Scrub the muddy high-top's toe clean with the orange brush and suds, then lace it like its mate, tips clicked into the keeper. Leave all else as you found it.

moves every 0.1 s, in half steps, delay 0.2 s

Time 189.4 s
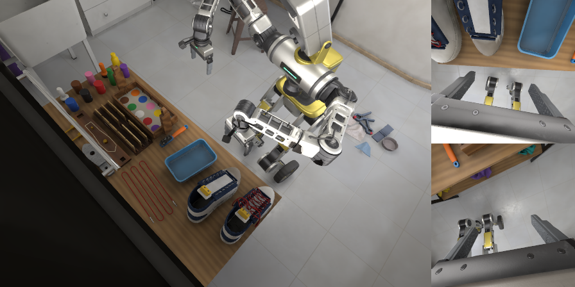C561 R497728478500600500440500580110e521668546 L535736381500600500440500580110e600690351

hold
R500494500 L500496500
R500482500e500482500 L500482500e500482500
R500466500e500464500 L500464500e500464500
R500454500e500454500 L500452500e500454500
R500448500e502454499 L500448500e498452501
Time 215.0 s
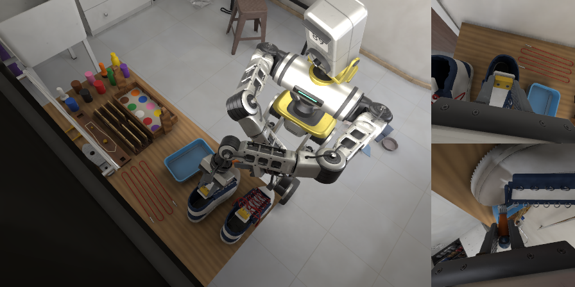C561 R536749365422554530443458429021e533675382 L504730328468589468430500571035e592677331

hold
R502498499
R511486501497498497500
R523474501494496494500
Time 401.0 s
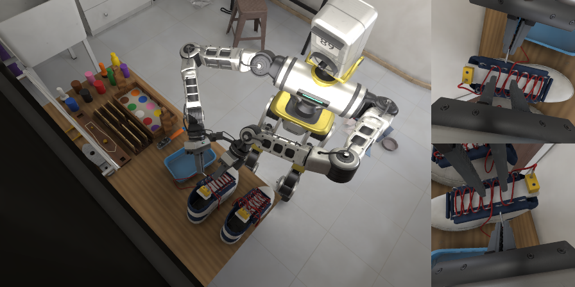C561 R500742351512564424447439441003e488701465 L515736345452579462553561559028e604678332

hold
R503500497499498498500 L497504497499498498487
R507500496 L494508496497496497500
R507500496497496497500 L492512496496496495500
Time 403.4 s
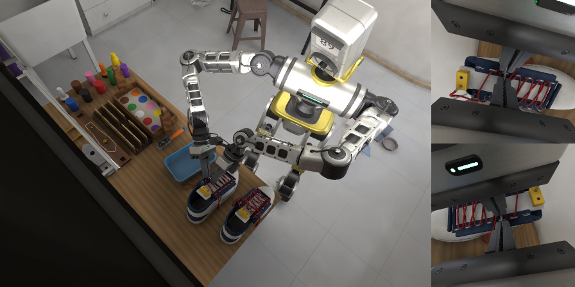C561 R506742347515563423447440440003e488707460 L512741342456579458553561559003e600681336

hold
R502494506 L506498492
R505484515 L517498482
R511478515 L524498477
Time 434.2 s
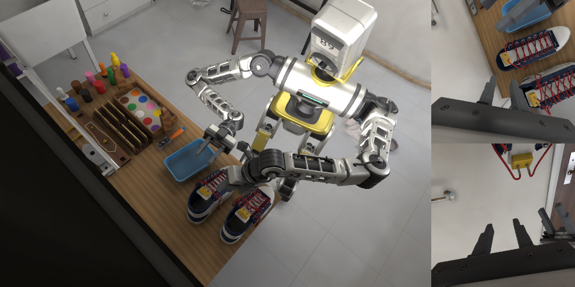C561 R501703347445486418582508443040e494724452 L518704322450587498586550512028e616669325

hold
hold
hold
hold
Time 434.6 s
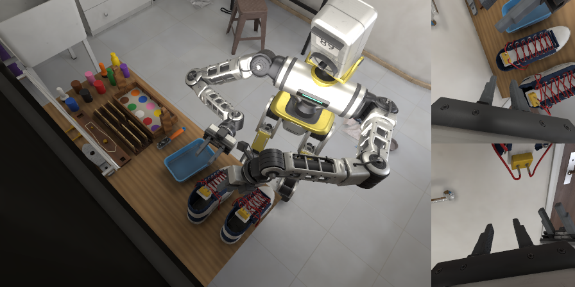C561 R501703347445486418582508443040e494724452 L518704322450587498586550512028e616669325

hold
hold
hold
hold
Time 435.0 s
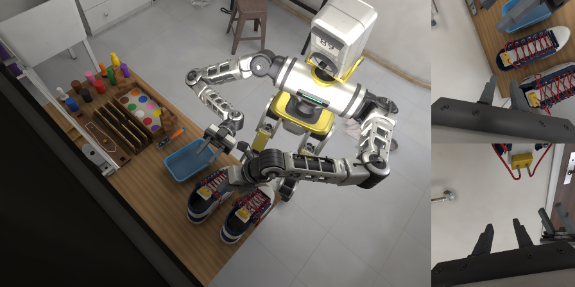C561 R501703347445486418582508443040e494724452 L518704322450587498586550512028e616669325

done
